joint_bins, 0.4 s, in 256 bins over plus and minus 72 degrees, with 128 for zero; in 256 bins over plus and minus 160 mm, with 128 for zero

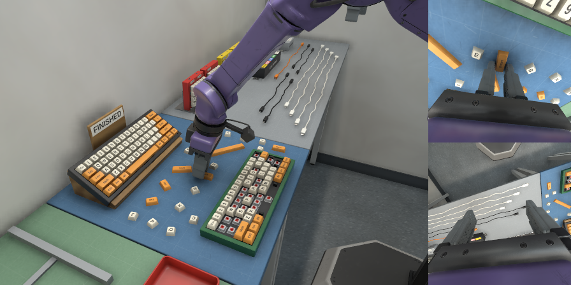R joints 145 31 70 114 105 101 -140, 353 -58 1146, 0 0 -100, 0 100 0, 94. L joints 130 30 1 93 -32 -33 33, 544 399 841, 17 4 -98, -25 97 0, 20. Torso joints 742. Camera 195 877 1320, 45 -69 -56, -84 -54 0

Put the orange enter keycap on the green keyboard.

128 128 128 128 128 128 128 255 130 127 127 129 130 127 131 29 128
